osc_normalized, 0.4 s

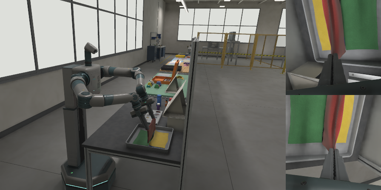R 720 -390 151, 45 -1 -89, 89 -3 45, 2. L 727 -174 153, 45 -1 -89, -89 2 -45, 2. Base. Camera 980 -1752 832, -21 93 -29, 97 22 3

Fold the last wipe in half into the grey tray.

[0.045, -0.009, -0.015, -0.001, -0.019, 0.001, 0.99, 0.044, -0.010, -0.012, 0.000, -0.010, 0.001, 0.98, 0.000, 0.000, 0.000]
